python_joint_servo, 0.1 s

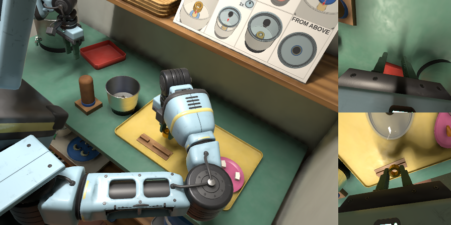R joints 126 52 -81 109 92 -98 -115, 509 -259 826, 1 -1 -100, -13 -99 1, 29. L joints 135 49 -90 101 -83 96 -127, 539 257 847, 0 0 -100, 0 100 0, 40. Torso joints 250. Base. Camera 9 -576 1505, 59 38 -71, 63 -77 12
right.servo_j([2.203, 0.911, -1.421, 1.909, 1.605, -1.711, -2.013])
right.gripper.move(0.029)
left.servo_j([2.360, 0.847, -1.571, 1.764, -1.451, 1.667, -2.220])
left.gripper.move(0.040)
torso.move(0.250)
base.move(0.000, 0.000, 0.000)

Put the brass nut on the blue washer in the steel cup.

right.servo_j([2.228, 0.806, -1.412, 1.873, 1.624, -1.732, -2.098])
right.gripper.move(0.000)
left.servo_j([2.359, 0.847, -1.571, 1.764, -1.452, 1.666, -2.221])
